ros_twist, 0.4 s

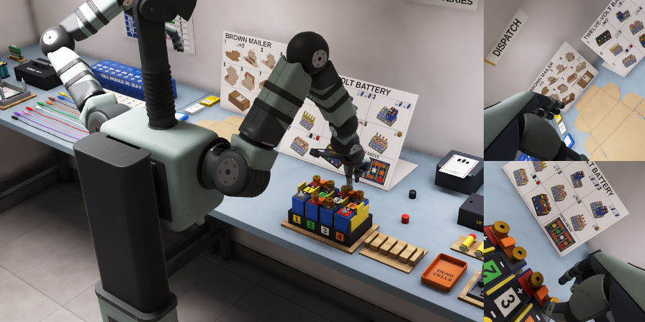R 460 -270 147, 0 0 -100, 99 13 0, 18, tips 12 18 105, 13 61 105, 5 36 62, -8 34 55. L 433 361 400, 0 0 -100, -100 0 0, 81, tips 13 10 103, 18 -89 104, 3 -89 105, -11 -90 102. Base. Camera -854 -1016 1087, 66 57 -50, 63 -78 -6

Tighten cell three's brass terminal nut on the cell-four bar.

right_twist: {linear: {x: 0.003, y: 0.059, z: -0.056}, angular: {x: 0.00, y: -0.01, z: 0.85}}
right_gripper: {position: 0.018}
right_thumb: {thumb_x: 0.000, thumb_y: 0.000, thumb_z: 0.000}
right_index: {index_x: 0.000, index_y: 0.000, index_z: 0.000}
right_middle: {middle_x: 0.000, middle_y: 0.000, middle_z: 0.000}
right_ring: {ring_x: 0.000, ring_y: 0.000, ring_z: 0.000}
left_twist: {linear: {x: 0.002, y: -0.003, z: 0.000}, angular: {x: 0.00, y: 0.00, z: 0.00}}
left_gripper: {position: 0.081}
left_thumb: {thumb_x: 0.000, thumb_y: 0.000, thumb_z: 0.000}
left_index: {index_x: 0.000, index_y: 0.000, index_z: 0.000}
left_middle: {middle_x: 0.000, middle_y: 0.000, middle_z: 0.000}
left_ring: {ring_x: 0.000, ring_y: 0.000, ring_z: 0.000}
cmd_vel: {linear: {x: 0.000, y: 0.000}, angular: {z: 0.000}}
